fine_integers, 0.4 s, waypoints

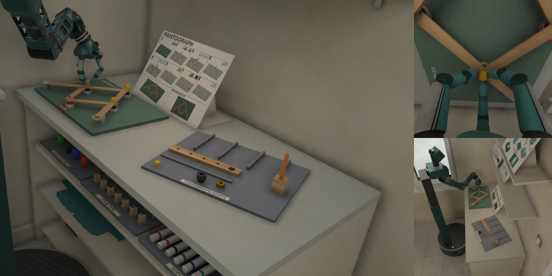R 551 192 853, 0 0 -100, -70 72 0, 25, tips 0 -22 152, 18 10 152, -18 10 152. Base. Camera -629 -916 1393, 82 38 -43, 47 -88 12
55120,19242,85251,11829,-29089,-11,2547,0,-2208,15236,1796,1037,15199,-1757,1014,15167,0,0,0

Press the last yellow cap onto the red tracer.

55049,19068,86236,11832,-29097,-12,2748,0,-2208,15336,1896,1137,15299,-1854,1128,15219,-10,0,-3
